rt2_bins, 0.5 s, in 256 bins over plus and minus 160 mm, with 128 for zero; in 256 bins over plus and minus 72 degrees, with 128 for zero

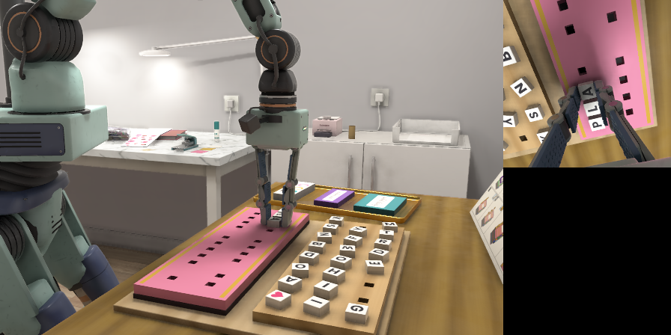R 460 -139 52, 0 0 -100, -92 40 0, 25. Base. Camera 385 -993 307, 4 98 -20, 100 -4 0

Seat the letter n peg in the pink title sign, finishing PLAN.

0 128 128 135 128 128 128 200 128 128 128
